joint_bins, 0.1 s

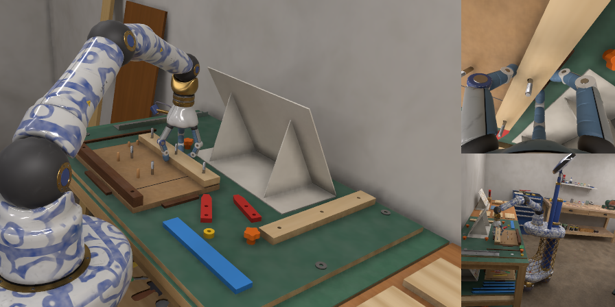R joints -44 58 -19 59 19 67 26, 554 342 49, -3 0 -100, 100 -2 -3, 49, tips 0 -44 147, 23 16 144, -20 16 144. Torso joints 531. Base. Camera -125 -702 593, 59 71 -39, 79 -61 8

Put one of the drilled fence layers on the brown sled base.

128 129 128 128 128 127 128 60 128 128 128 128 128 128 128 128 128 128 128 128 128
